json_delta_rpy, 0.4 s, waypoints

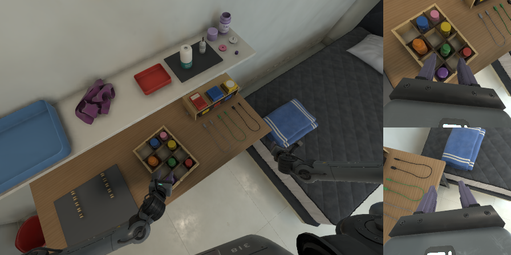R 280 -530 199, 44 -48 -76, -73 -68 0, 51. L 316 87 220, 60 -24 -77, -38 -92 0, 49. Base. Head -17 69. Camera 213 -16 1036, 35 -11 -93, -29 -96 0

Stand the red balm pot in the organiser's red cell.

{"done": true}
